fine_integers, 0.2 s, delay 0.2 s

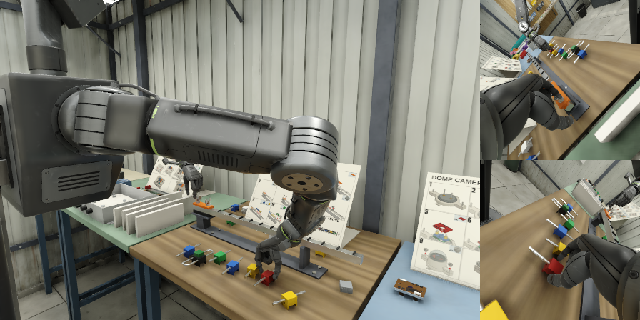R 433 -266 31, -1 0 -100, 1 100 0, 20, tips 13 17 105, 13 62 105, 6 36 62, -8 34 55, -18 33 50. L 554 200 129, 0 0 -100, 18 98 0, 24, tips 12 -14 104, 12 -65 105, 6 -36 62, -8 -34 55, -18 -33 50. Base. Camera -132 -663 454, 74 65 -17, 66 -75 -1
43273,-26646,3095,-189,-31322,-36,1971,1270,1681,10472,1260,6187,10523,568,3636,6179,-804,3393,5503,-1801,3269,5003,55389,19965,12879,-2871,-31258,38,2436,1248,-1367,10420,1241,-6516,10520,569,-3610,6186,-827,-3353,5514,-1816,-3257,4979,0,0,0

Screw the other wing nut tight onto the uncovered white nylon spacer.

43518,-26521,2922,-190,-31327,-14,1979,1284,1672,10471,1262,6193,10521,566,3637,6189,-807,3400,5446,-1785,3270,5013,55859,20298,12875,-2676,-31329,20,973,1247,-1377,10420,1325,-4615,10118,566,-3610,6196,-836,-3371,5447,-1797,-3258,4988,-1,12,2
